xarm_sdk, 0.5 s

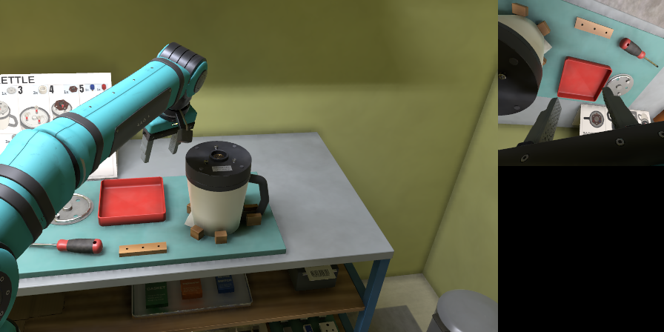R 415 -377 254, 31 7 -95, -11 99 4, 61. Base. Camera -412 10 811, 67 -51 -54, -57 -82 7
arm.set_servo_cartesian([415.3, -377.0, 253.9, 177.6, 18.7, -174.5])
arm.set_gripper_position(469)
base.move(0.0, 0.0, 0.0)

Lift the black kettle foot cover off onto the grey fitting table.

arm.set_servo_cartesian([395.5, -471.1, 276.7, 179.3, 5.6, -195.1])
base.move(0.0, -0.1, 0.0)
